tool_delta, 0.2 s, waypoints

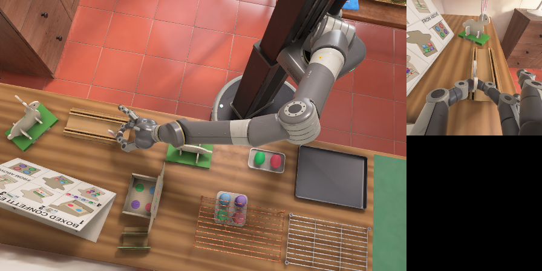R -241 1215 367, -81 57 14, 17 0 99, 0, tips 0 -12 174, 30 99 175, 0 10 177, -30 103 173. Base. Camera 1315, 6 96 29, 100 -6 0

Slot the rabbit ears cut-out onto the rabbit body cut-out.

R530501452521497484501t500527484i500500500m500458472r500505496 B500500501
